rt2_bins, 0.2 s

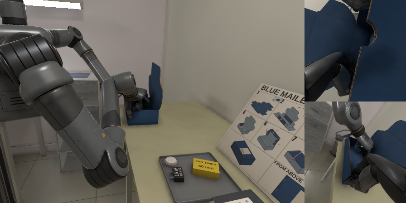R 446 34 55, 5 4 -100, 73 68 6, 10, tips 17 30 123, 24 52 125, 6 62 124, -13 42 59. L 606 175 38, 62 19 -76, -59 76 -29, 0, tips 10 -36 107, 24 -47 108, 6 -45 64, -14 -43 57. Base. Camera 74 -711 407, 52 79 -32, 84 -53 4

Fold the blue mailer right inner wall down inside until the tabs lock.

0 128 128 128 130 127 129 254 128 130 127 128 127 127 128 127 127 128 128 128 128 128 128 128 128 128 255 128 128 128 128 128 128 128 128 128 128 128 128 128 128 128
